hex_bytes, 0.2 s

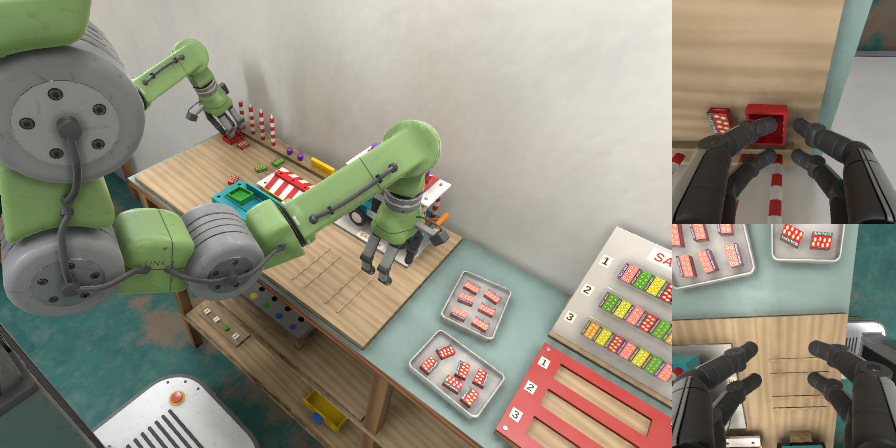R 124 608 539, 0 100 0, -66 0 -75, 50, tips 19 -33 147, 18 33 147, -18 33 147, -18 -33 147. L -278 692 1114, 23 94 26, -75 0 66, 15, tips 18 16 147, 18 -15 146, -18 -15 146, -18 16 147. Base. Camera 732, 3 69 72, 100 -4 0

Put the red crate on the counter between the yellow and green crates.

8008008008008008009A4800800800800800800800800800800800800800800800800800800E718007D77FF80082480780081E7F98007CB807800800800
